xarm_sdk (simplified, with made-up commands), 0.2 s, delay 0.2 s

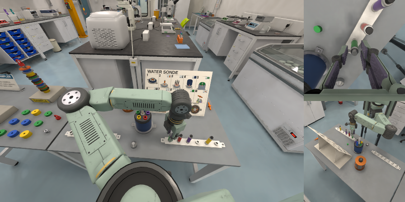R 453 -178 80, 0 0 -100, -98 -20 0, 30. Base. Camera 235 -20 581, 68 -17 -71, -24 -97 0
arm.set_servo_cartesian([453.2, -177.9, 79.6, -179.8, 0.0, -78.5])
arm.set_gripper_position(215)
base.move(0.0, 0.0, 0.0)

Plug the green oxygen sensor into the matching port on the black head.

arm.set_servo_cartesian([453.3, -177.9, 79.7, -179.8, -0.1, -78.5])
arm.set_gripper_position(3)
base.move(0.0, 0.1, 0.0)
